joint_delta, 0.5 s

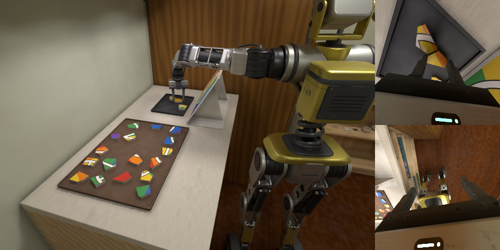R joints 110 34 -66 110 -59 115 -93, 321 -118 1258, 0 0 -100, 0 -100 0, 110. L joints 85 58 -117 49 -71 66 -3, 476 542 894, 0 0 -100, 17 -99 0, 48. Torso joints 485. Base. Camera -667 423 1441, 84 5 -54, 5 -100 0

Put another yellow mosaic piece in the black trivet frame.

L499499500498500501499515 B500500500
